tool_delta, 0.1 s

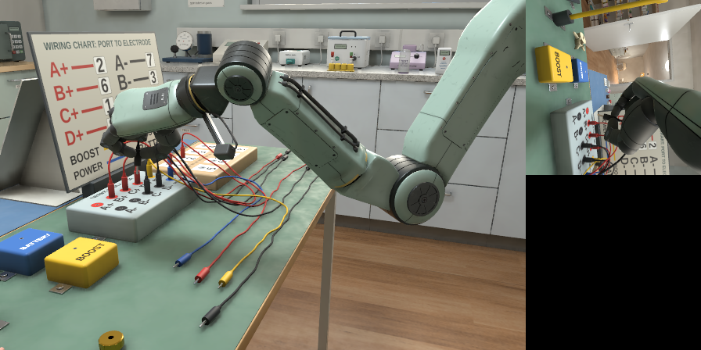R -214 204 751, -32 69 66, -95 -20 -24, 0, tips 23 42 129, 25 66 131, 8 54 75, -14 52 67. Base. Camera 1084, 0 30 95, 100 -1 0

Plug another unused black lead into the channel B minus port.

R474505540492478484500t500511495i502490495m500500501r499500500 B500500500
